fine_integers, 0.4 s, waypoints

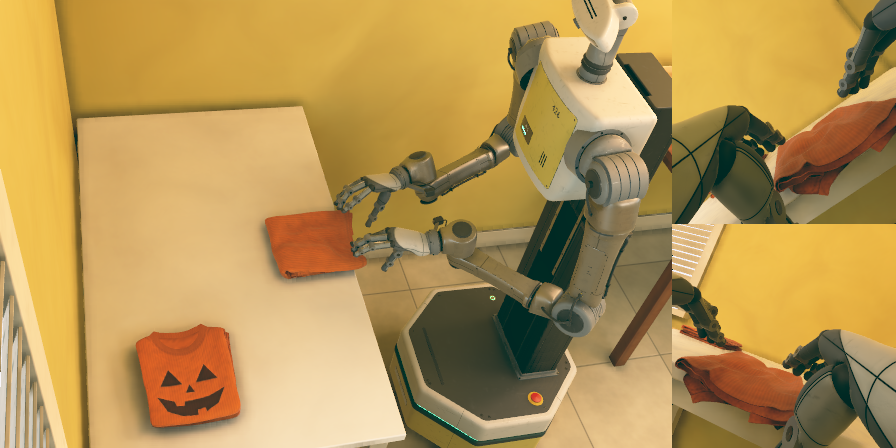R 486 -118 801, 60 42 -68, 73 6 68, 104, tips 9 -10 133, 25 112 135, 7 113 135, -11 113 131. L 483 20 799, 67 -6 -74, -74 4 -68, 104, tips 9 10 133, 25 -112 135, 7 -112 135, -12 -113 132. Base. Camera 1049 1306 2365, -23 -65 -72, -97 21 12
48582,-11799,80100,16622,21074,11291,10370,880,-986,13288,2502,11243,13486,652,11264,13497,-1136,11333,13140,48305,1999,79917,-17453,18561,-7424,10370,872,1030,13291,2486,-11214,13496,669,-11244,13498,-1158,-11308,13169,0,0,0

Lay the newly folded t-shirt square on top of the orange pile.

48785,-11830,77803,14572,19375,13599,10370,892,-943,13286,2490,11204,13424,649,11270,13498,-1133,11291,13133,48707,1670,77861,-16133,16111,-8829,10370,880,1046,13331,2500,-11182,13539,664,-11241,13495,-1154,-11315,13168,-8,-3,0
